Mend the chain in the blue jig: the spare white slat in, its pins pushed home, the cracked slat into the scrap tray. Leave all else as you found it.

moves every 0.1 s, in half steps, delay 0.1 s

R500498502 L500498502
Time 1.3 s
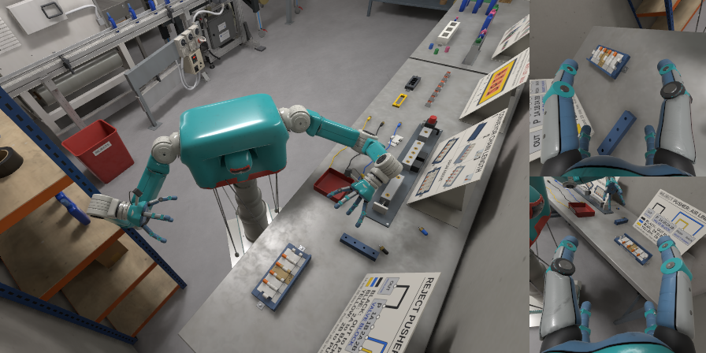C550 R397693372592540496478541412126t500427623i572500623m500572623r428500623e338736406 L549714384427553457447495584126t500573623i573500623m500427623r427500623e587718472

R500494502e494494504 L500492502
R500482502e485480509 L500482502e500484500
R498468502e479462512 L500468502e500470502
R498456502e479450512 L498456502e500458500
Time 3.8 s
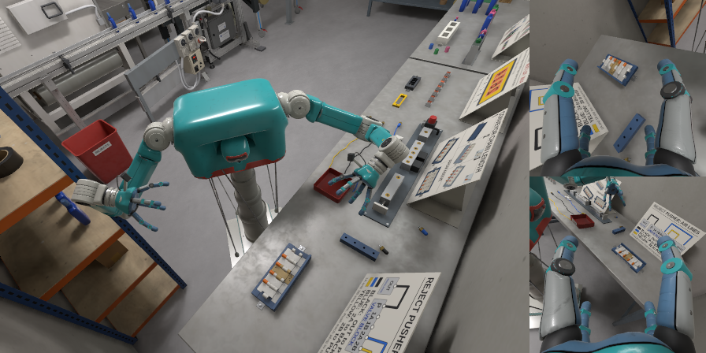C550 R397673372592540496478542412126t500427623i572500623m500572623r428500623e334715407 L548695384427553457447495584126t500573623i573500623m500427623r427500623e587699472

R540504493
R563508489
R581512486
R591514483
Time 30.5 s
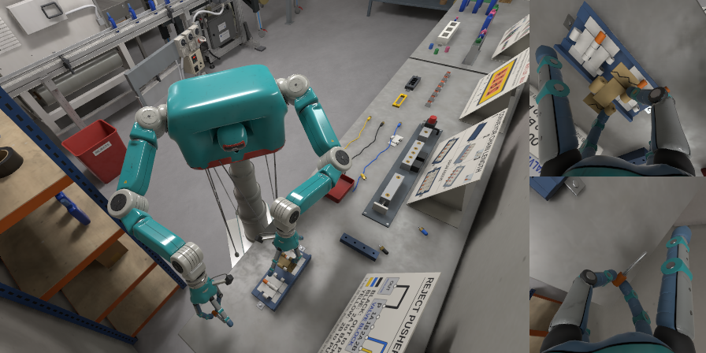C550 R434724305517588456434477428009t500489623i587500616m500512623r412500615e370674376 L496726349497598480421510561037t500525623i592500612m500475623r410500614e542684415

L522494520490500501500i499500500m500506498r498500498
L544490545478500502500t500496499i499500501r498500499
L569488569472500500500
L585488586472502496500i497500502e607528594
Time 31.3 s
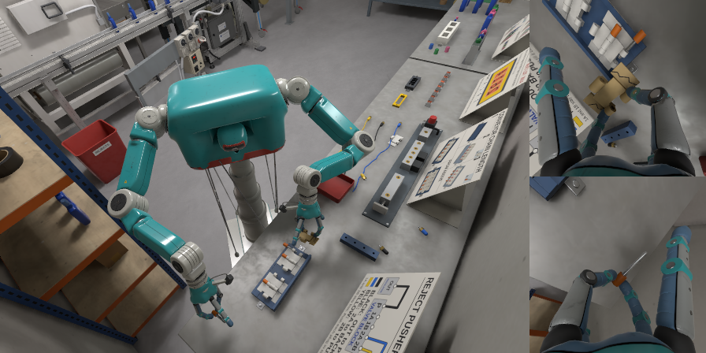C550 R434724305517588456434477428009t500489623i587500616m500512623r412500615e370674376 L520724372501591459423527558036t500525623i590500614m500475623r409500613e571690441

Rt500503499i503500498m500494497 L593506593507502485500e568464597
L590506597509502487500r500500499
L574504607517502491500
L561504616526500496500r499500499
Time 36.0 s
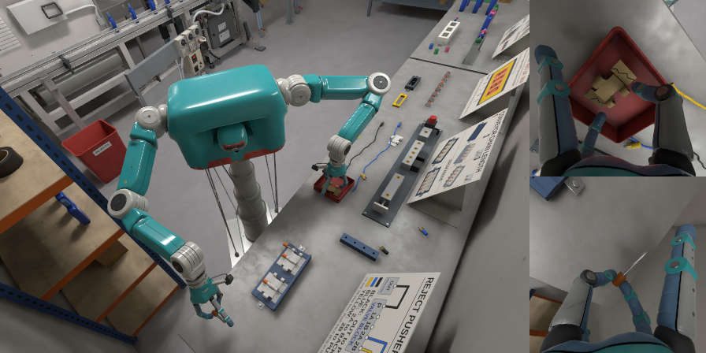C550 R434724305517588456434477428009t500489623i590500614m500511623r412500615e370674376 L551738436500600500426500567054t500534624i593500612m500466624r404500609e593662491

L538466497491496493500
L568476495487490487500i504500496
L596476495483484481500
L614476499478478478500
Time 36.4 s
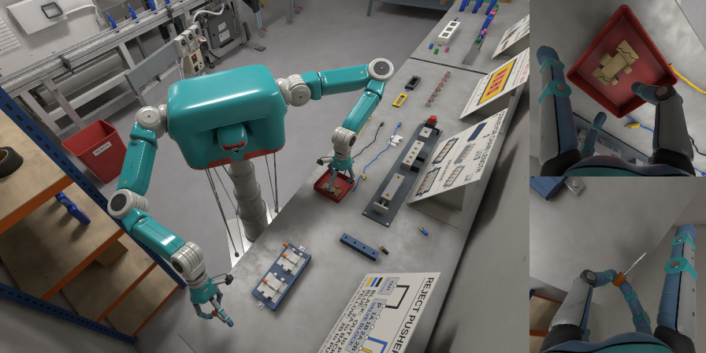C550 R434724305517588456434477428009t500489623i590500614m500511623r412500615e370674376 L560730436506600495423508564054t500534624i592500612m500466624r404500609e593648494

L623480507476474474500
L624486519480466475500
L619490535483458481500
L611494558485448489500
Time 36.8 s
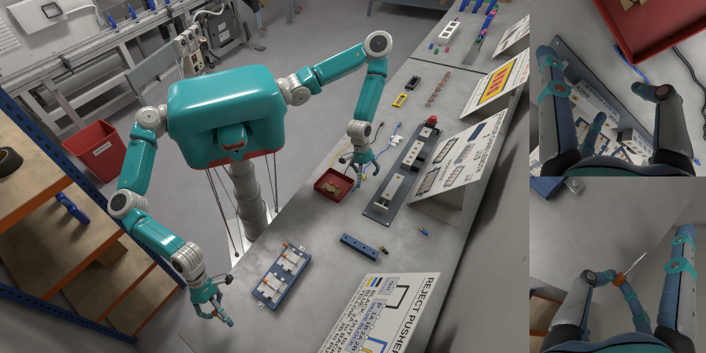C550 R434724305517588456434477428009t500489623i590500614m500511623r412500615e370674376 L586726437527595483416531545054t500534624i592500612m500466624r404500609e587623494

L596496579488440497500
L585496592488436503500
L578498596488434503500
L578500596488434503500
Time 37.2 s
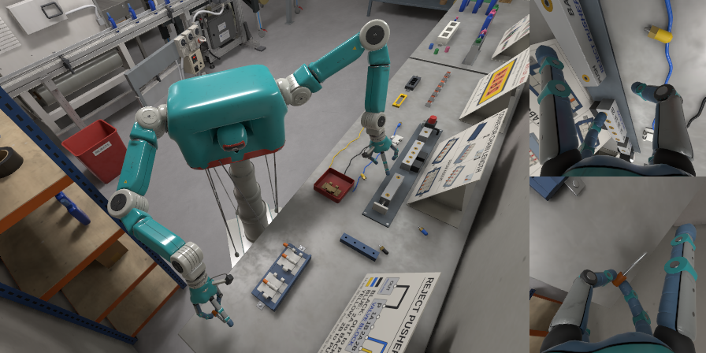C550 R434724305517588456434477428009t500489623i590500614m500511623r412500615e370674376 L608725454537592488408538502054t500534624i592500612m500466624r404500609e581612493

L580502598488436503500
L566502581490448505500
L538502547494470504500
L520500525498486506500
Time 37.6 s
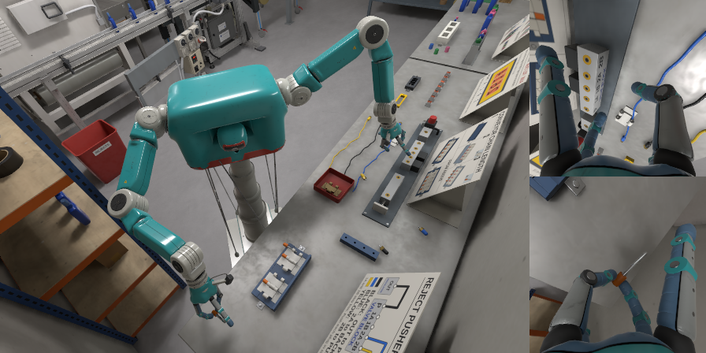C550 R434724305517588456434477428009t500489623i590500614m500511623r412500615e370674376 L624725474539592497416534458054t500534624i592500612m500466624r404500609e580610494

L511500519501492508500
L515498519500492506500
L523494518498490502500e498498452
L517496519498490504500e497504432
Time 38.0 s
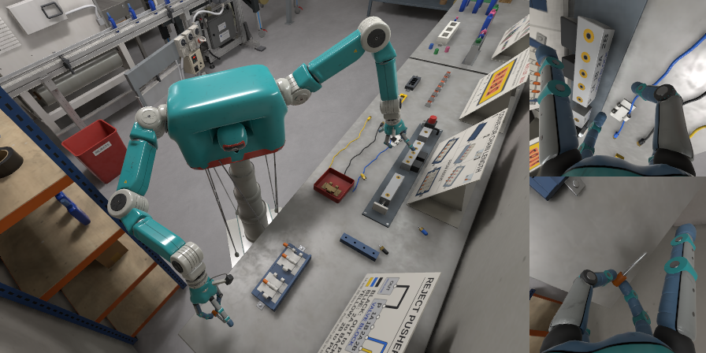C550 R434724305517588456434477428009t500489623i590500614m500511623r412500615e370674376 L628726479535594499418530450054t500534624i592500612m500466624r404500609e580610489

L509502519499492508500e499510432
L507504519501492510500e500516450
L511500519499490508500e501516466
L514498521499490508500e504518476
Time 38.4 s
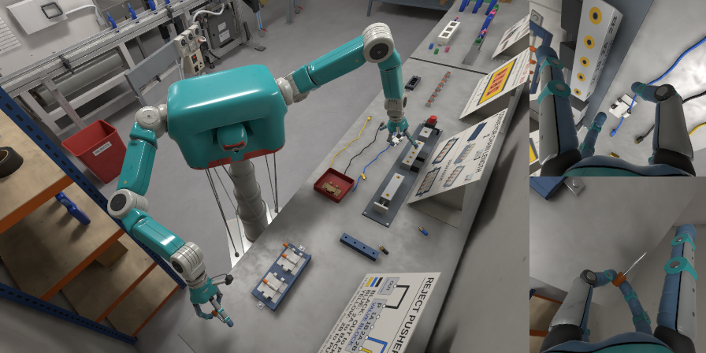C550 R434725305517588456434477428009t500489623i590500614m500511623r412500615e370674376 L631726482530595500420525445054t500534624i592500612m500466624r404500609e580612476

L518498523499490508500e507520481
L527502532498486520500e515540481
L538506545498482532500e527554508
L536506547500484532500e532548550
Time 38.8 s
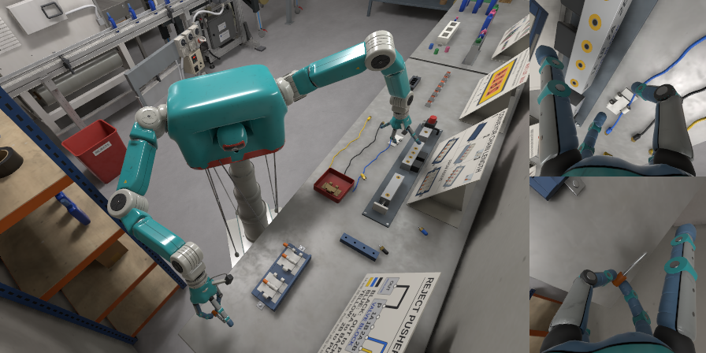C550 R434724305517588456434477428009t500489623i590500614m500511623r412500615e370674376 L634727487521598500423516438054t500534624i592500612m500466624r404500609e582617471

L527502538500488524500e525530568
L516500525499492516500e517520559
L509498513499496508500e509512539
L504498506500498504500
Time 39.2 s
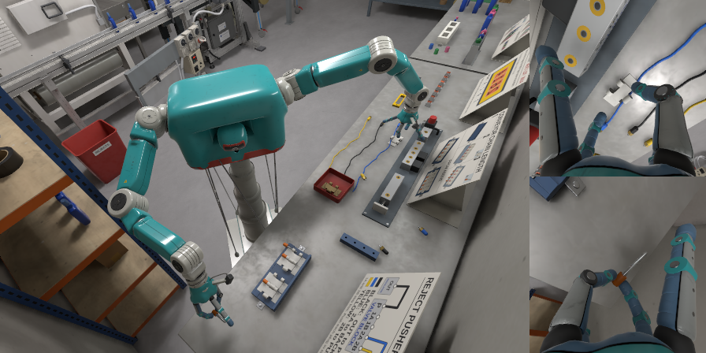C550 R434724305517588455434477428009t500489623i590500614m500511623r412500615e370674376 L640728496501600500428501431054t500534624i592500612m500466624r404500609e588626484

hold
hold
hold
hold
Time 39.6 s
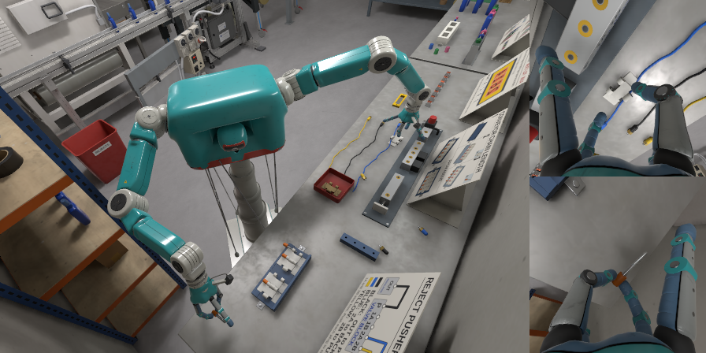C550 R434724305517588456434477428009t500489623i590500614m500511623r412500615e370674376 L640728496500600500428500430054t500534624i592500612m500466624r404500609e588626485

R500496502e498508500 Le498502496
Re498514498 L500496500e495506490
R498496500e496516496 Le493510486
Re496516494 Le493512485
Re496518494 L498498502e491516483
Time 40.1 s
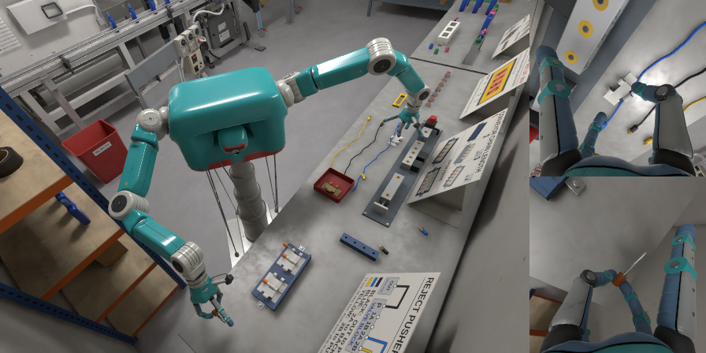C550 R434724305517588456434477428009t500489623i590500614m500511623r412500615e370677375 L640728496500600500428500431054t500534624i592500612m500466624r404500609e587627483

Re496520494 Le491518483
Re496520494 Le491520485
R500496502e496520494 Le491520485
R500498502e498518496 L500498502e491520487
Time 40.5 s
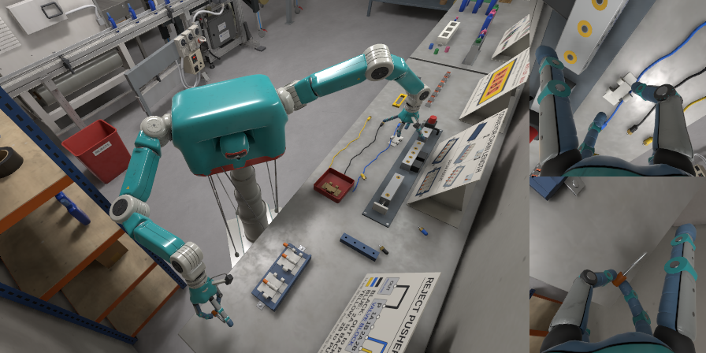C550 R434724305517588456434477428009t500489623i590500614m500511623r412500615e369681374 L640728496500600500428500431054t500534624i592500612m500466624r404500609e585631479

Re498516496 Le493516490
R498498500 L500500502
Re500508498 Le498510494
R500498502
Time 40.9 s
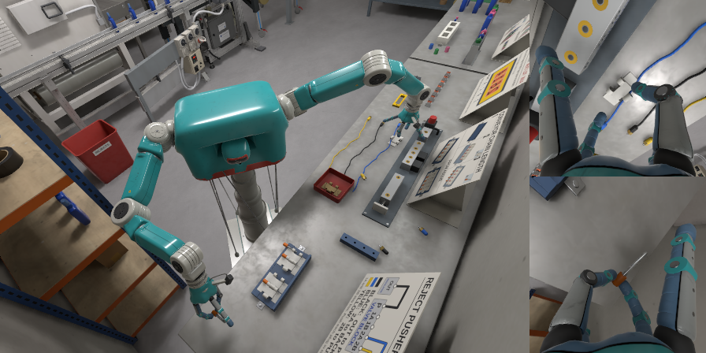C550 R434724305517588456434477428009t500489623i590500614m500511623r412500615e368684373 L640728496500600500428500431054t500534624i592500612m500466624r404500609e583634477

hold
hold
hold
hold
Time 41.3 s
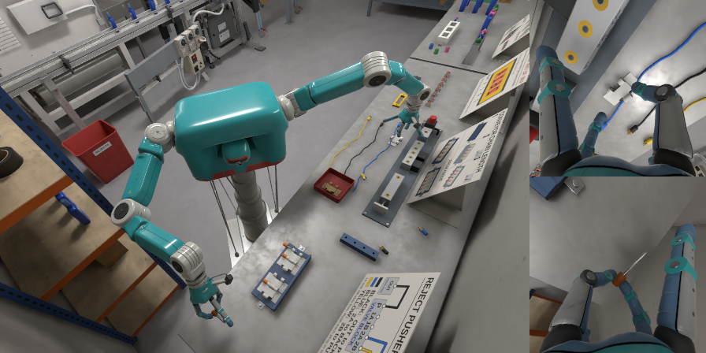C550 R434724305517588456434477428009t500489623i590500614m500511623r412500615e368685373 L640728496500600500428500431054t500534624i592500612m500466624r404500609e583635476

Li503500498
Li494500505
hold
Li482500511
Li482500511
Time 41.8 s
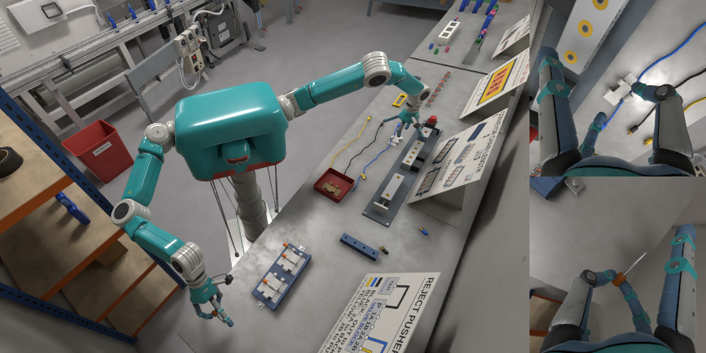C550 R434724305517588456434477428009t500489623i590500614m500511623r412500615e368685373 L640728496500600500428500431054t500534624i589500614m500466624r404500609e583635476

Li481500510
Li481500508
Li481500506
Li485500504
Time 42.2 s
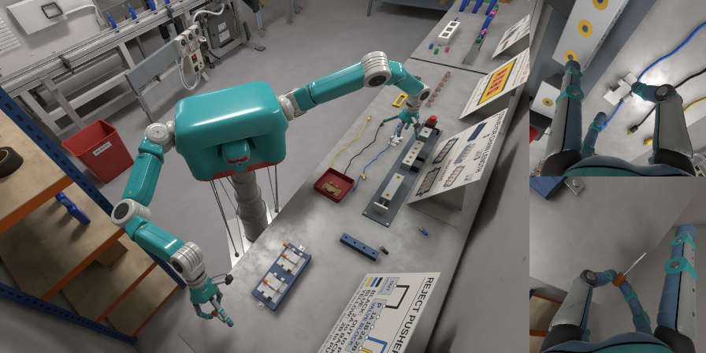C550 R434724305517588456434477428009t500489623i590500614m500511623r412500615e368685373 L640728496500600500428500431054t500534624i569500626m500466624r404500609e583635476

Li489500502
Li490500501
Li491500501
L500502502i491500500
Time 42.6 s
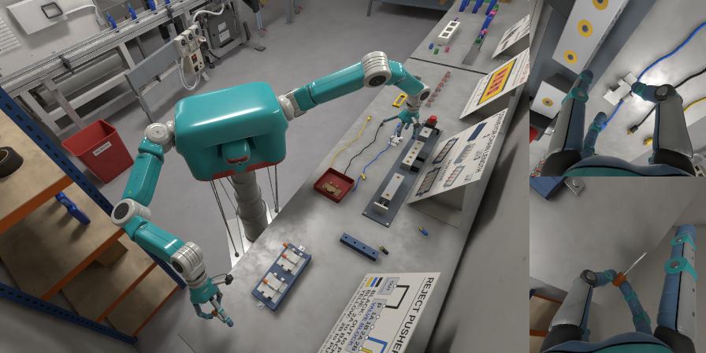C550 R434724305517588456434477428009t500489623i590500614m500511623r412500615e368685373 L640728496500600500428500431054t500534624i552500630m500466624r404500609e583635476

L502518506500502500500i492500500
L505536510498504500500i494500499
L507544510498504500500i494500499
L505542508i494500499
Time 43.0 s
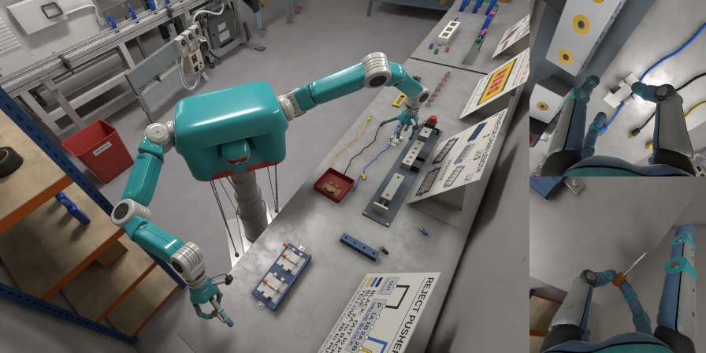C550 R434725305517588456434477428009t500489623i590500614m500511623r412500615e368685373 L641732496500600500427500432054t500534624i542500631m500466624r404500609e585637479

L500536504i494500498
L498530500i494500498
L500522500i494500498
L500514502i494500498
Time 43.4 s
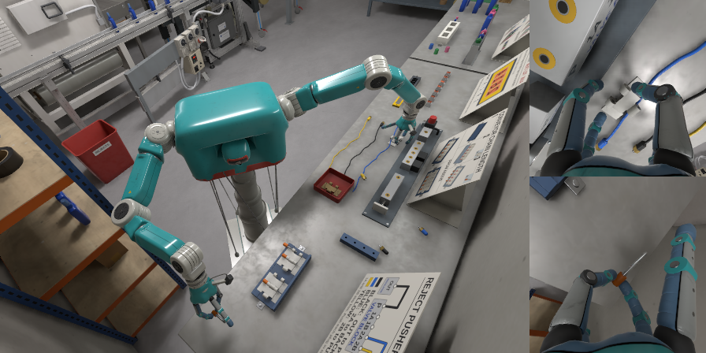C550 R434724305517588456434477428009t500489623i590500614m500511623r412500615e368685373 L641741497500600500426499432054t500534624i535500629m500466624r404500609e587642483

L498514504i492500497
L496516504i489500496
Li486500496
L493512511502500504500i482500494
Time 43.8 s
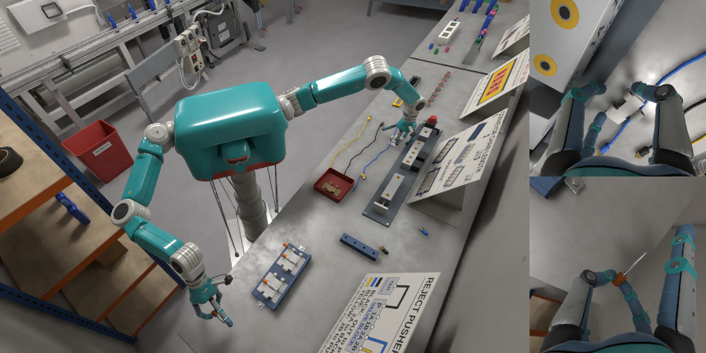C550 R434725305518588456434477428009t500489623i590500614m500511623r412500615e368685373 L642742496502600499426500432054t500534624i530500625m500466624r404500609e587643484

Li492500497
Li501500500
Lt500491500i507500502m500508501
Lt500486499m500510501
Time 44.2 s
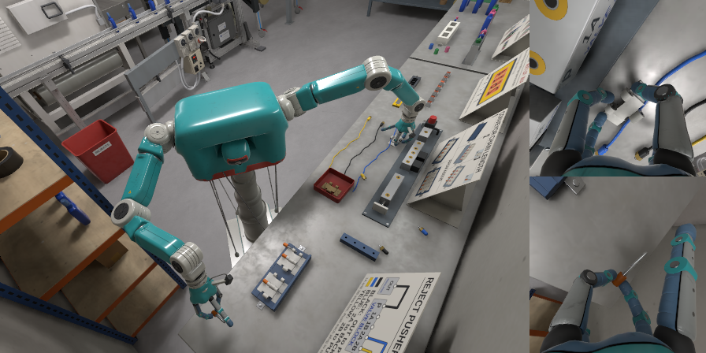C550 R434725305517588456434477428009t500489623i590500614m500511623r412500615e368685373 L641744497500600500426500433053t500534623i516500621m500468623r404500609e588644485

hold
Lt500494500i502500501m500501502
Lt500498500m500493502
Lm500491503
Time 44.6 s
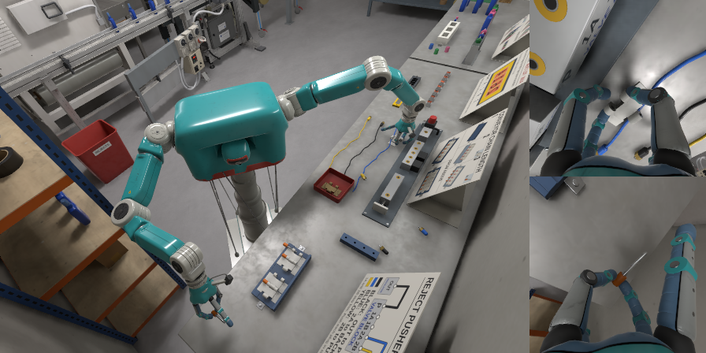C550 R434725305517588456434477428009t500489623i590500614m500511623r412500615e368685373 L641744497500600500426500432037t500525624i523500623m500475624r404500609e588644485

Lt499499500m500489503
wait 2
Lm500492503
hold
Lm500493502
Lm500494502
Lt500496498m500505498
Lt500494496m500509496
Lt500492495m500512495
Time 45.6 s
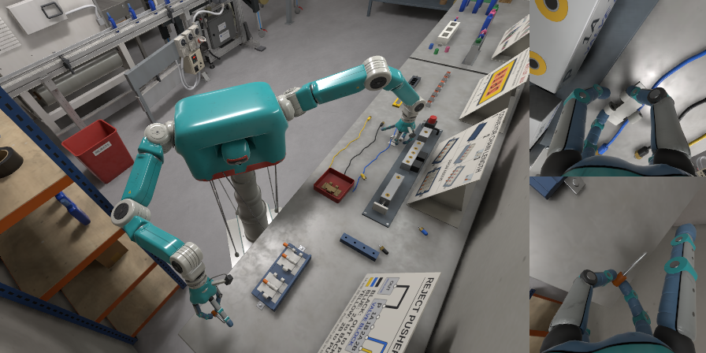C550 R434725305517588456434477428009t500489623i590500614m500511623r412500615e368685373 L641744497500600500426501433038t500526624i523500623m500474624r404500609e588644484

Lt500491494m500512495
Lt500489495m500512496
Lt500488496m500513497
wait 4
L498488502
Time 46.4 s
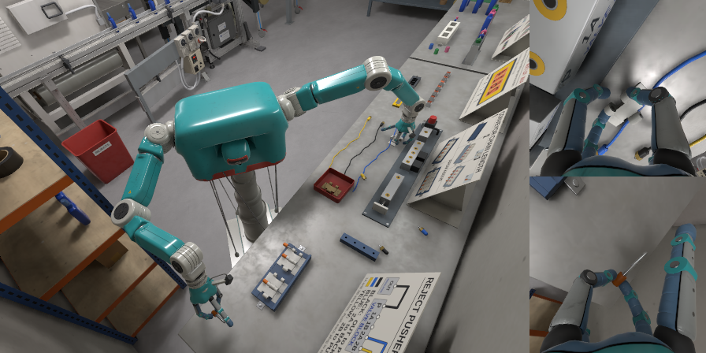C550 R434724305517588456434477428009t500489623i590500614m500511623r412500615e368685373 L641744497500600500426500433034t500525623i523500623m500477623r404500609e588644485

L498474502
L500462500
L498456500
L496450498500500496500
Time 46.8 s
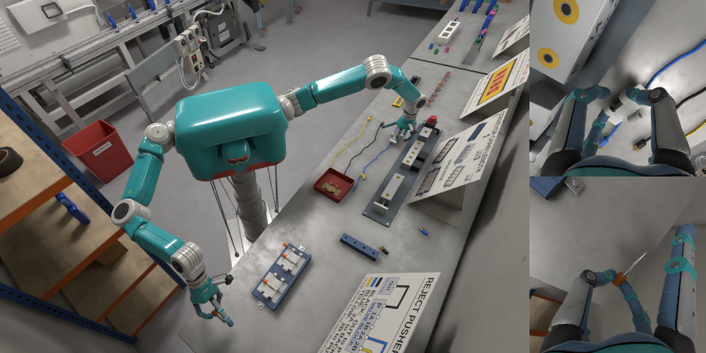C550 R434724305517588456434477428009t500489623i590500614m500511623r412500615e368685373 L641738497500600500426500432034t500523623i523500623m500476624r404500609e587641482

L494446494501500492500
L487460489501500484500
L485478487502500478500
L485488489503500482500
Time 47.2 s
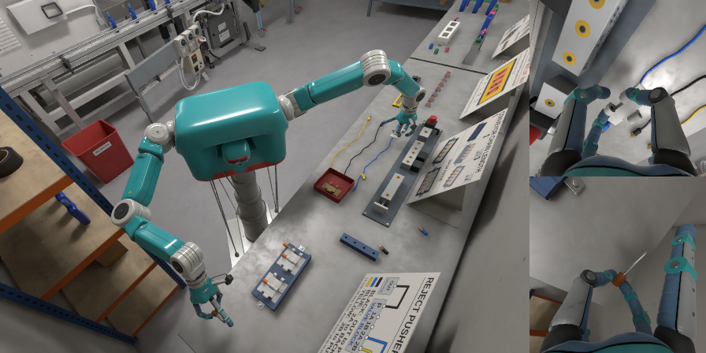C550 R434724305517588456434477428009t500489623i590500614m500511623r412500615e368685373 L640729495509600500427507433034t500523623i523500623m500476624r404500609e582633476

L489492493501500486500
L494494496501500490500
L496494498502500494500
L498496498
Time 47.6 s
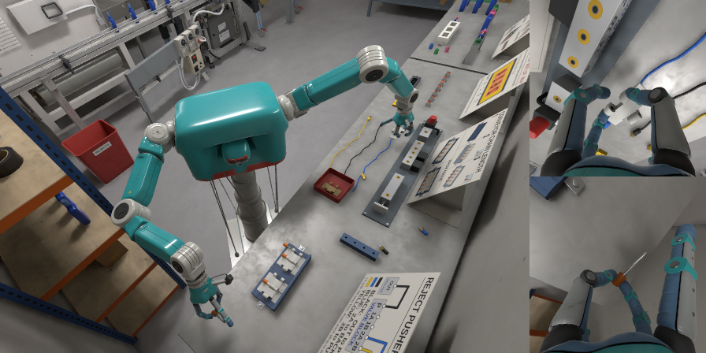C550 R434724305517588456434477428009t500489623i590500614m500511623r412500615e368685373 L638728494519598502428516433034t500523623i523500623m500476624r404500609e578628473

hold
hold
hold
L489496485497498490500t500498500i561500494m500507498
L477492468494496480500i569500489r502500502
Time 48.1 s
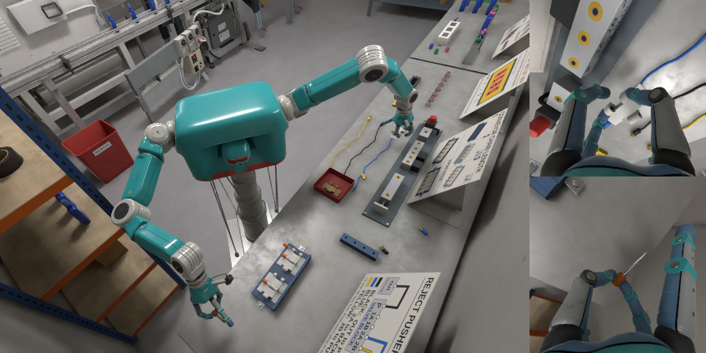C550 R434724305517588456434477428009t500489623i590500614m500511623r412500615e368685373 L638728494520598502428516433034t500523623i523500623m500476624r404500609e578627472

L466486452494494472500i559500487r503500503
L459484441492492469500i526500488m500506498
L451486430488490473500
L444486422482488479500t500496498i501500499r502500502e481474592
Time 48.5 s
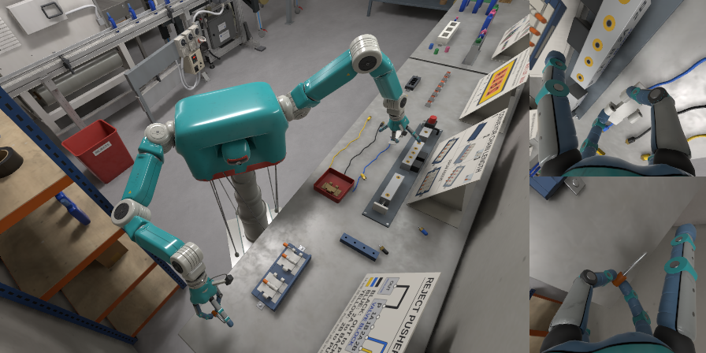C550 R434725305517588456434477428009t500489623i590500614m500511623r412500615e368685373 L632726484538592500435526428036t500525624i587500615m500476624r406500611e571617477

L441486414479486488500e488488573
L441486410475484494500e493498545
L439486410476484500500
L437488413474482504500
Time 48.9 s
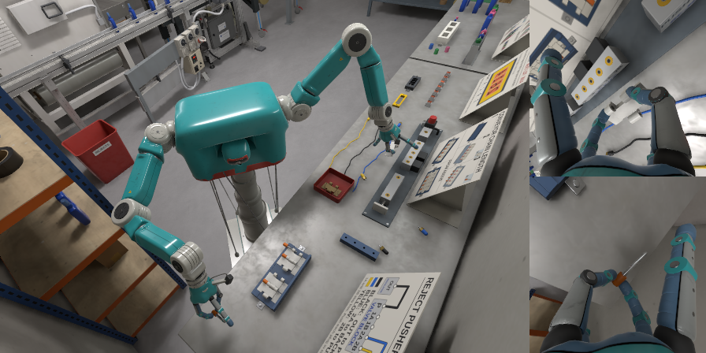C550 R434724305517588456434477428009t500489623i590500614m500511623r412500615e368685373 L620723465548587492447521418036t500525623i588500615m500476624r408500613e567614492

L437490415473482508500
L437490415473480512500
L436490417473480514500
L434492419473480514500e532534502
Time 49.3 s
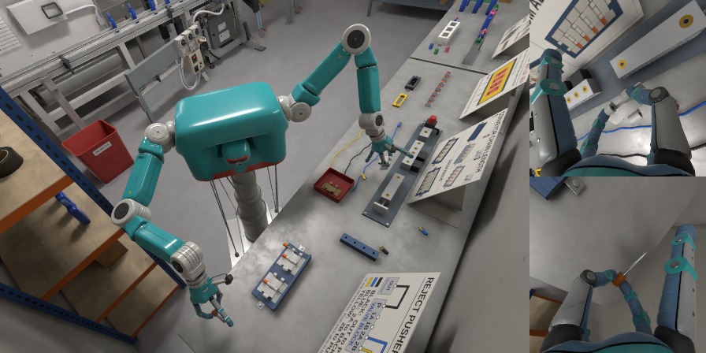C550 R434724305517588456434477428009t500489623i590500614m500511623r412500615e368685373 L607722445546587481459502409036t500525623i588500615m500476624r409500613e569616496

L436494423475480514500e538542495
L436494427475480516500e541548491
L434494427475478518500e547560488
L434496429477478520500e553582488
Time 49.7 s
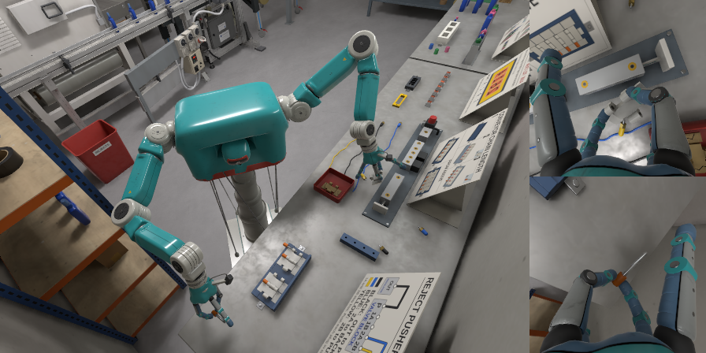C550 R434724305517588456434477428009t500489623i590500614m500511623r412500615e368685373 L593721427540587471474480405036t500525623i588500615m500476624r409500613e577625495

L437496431480478522500
L435496431480478522500
L435496433480478522500
L431498435482478521500
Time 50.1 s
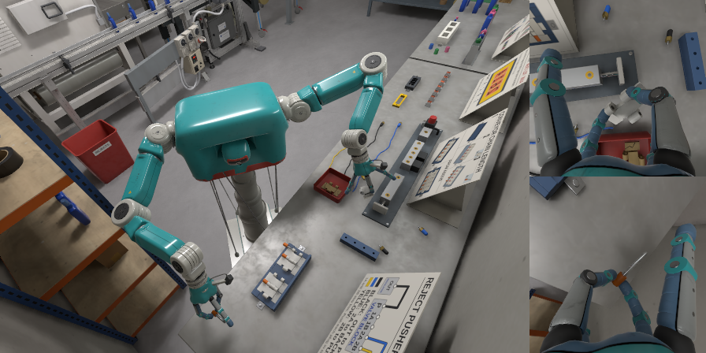C550 R434724305517588456434477428009t500489623i590500614m500511623r412500615e368685373 L577721409532587462498461408036t500525623i588500615m500476624r409500613e592658490

L427500435484480523500
L425500436484480525500
L423500438486478525500
L421502438488478527500e473572408
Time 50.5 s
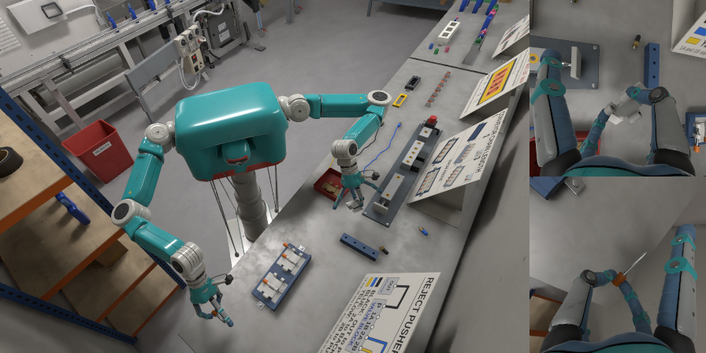C550 R434724305517588456434477428009t500489623i590500614m500511623r412500615e368685373 L564722396524587456517452414036t500525623i588500615m500476624r409500613e594679477

L419504436492478527500e467550404
L417504436496478526500
L413504438500478528500
L413504438506478528500
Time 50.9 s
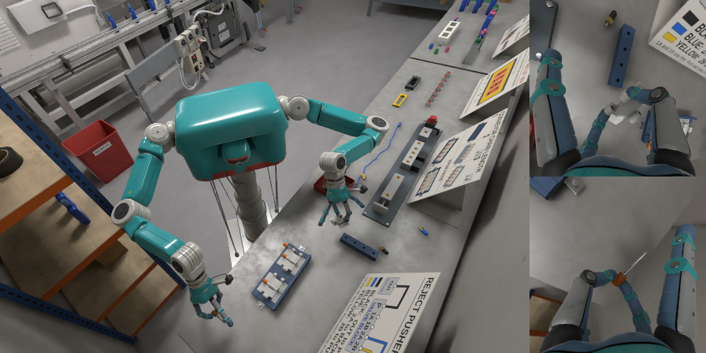C550 R434725305517588456434477428009t500489623i590500614m500511623r412500615e368685373 L544723379513588455544454423036t500525623i588500615m500476624r409500613e584695451

L411506441512478523500
L409506441516478521500
L409508441519480519500
L409510443523480514500e411494412
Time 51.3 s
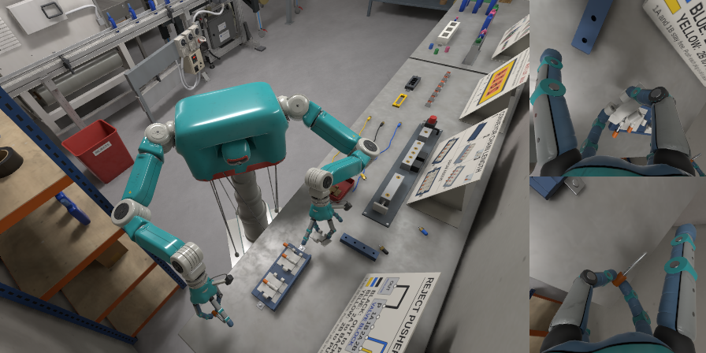C550 R434725305517588456434477428009t500489623i590500614m500511623r412500615e368685373 L525725365504593465563470429036t500525623i588500615m500476624r409500613e568699429

L410510445527482510500e411470414
L412510447529482506500e408456421
L420512450526484502500
L430512455524486500500
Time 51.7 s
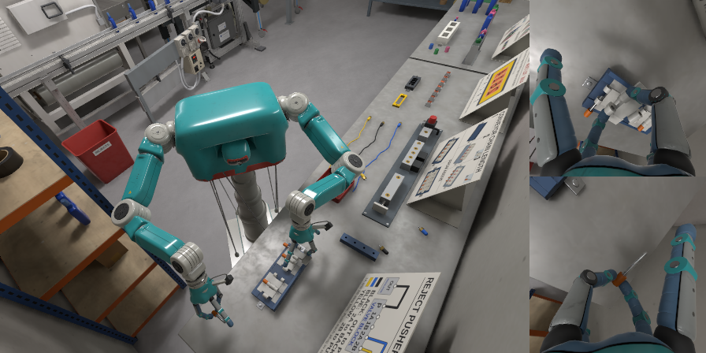C550 R434725305517588456434477428009t500489623i590500614m500511623r412500615e368685373 L508728354501598482573487433036t500525623i588500615m500476624r409500613e553694415

L443512466520490498500
L458508475514492499500
L475504486508496499500
L488500495504498500500
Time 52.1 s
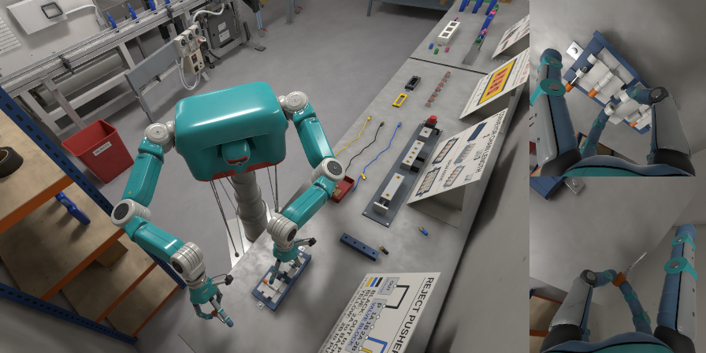C550 R434725305517588456434477428009t500489623i590500614m500511623r412500615e368685373 L495731345502600498579497439036t500525623i588500615m500476624r409500613e534688406

hold
hold
L500506500500500504500
L500514500500500506500
